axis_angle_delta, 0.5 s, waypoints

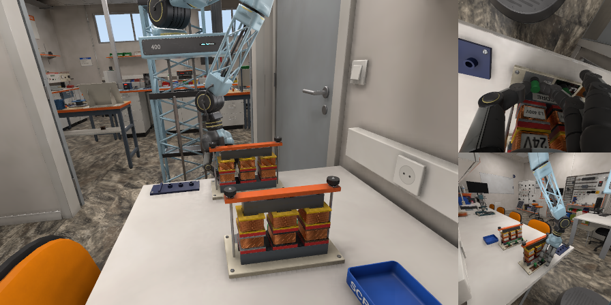R 398 165 42, 14 10 -98, -29 96 5, 11, tips 0 -17 174, 30 95 177, 0 17 177, -30 95 176. Camera 1231 134 430, -94 6 -34, 9 99 -6

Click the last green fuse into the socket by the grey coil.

position: 0.0 0.1 -0.6; rotation: 0.03 -0.99 -0.12 0.1; gripper: 0.0; thumb: 0.0 2.8 -1.5; index: 0.0 0.0 0.0; middle: 0.0 -4.4 -2.7; ring: 0.0 0.0 0.0
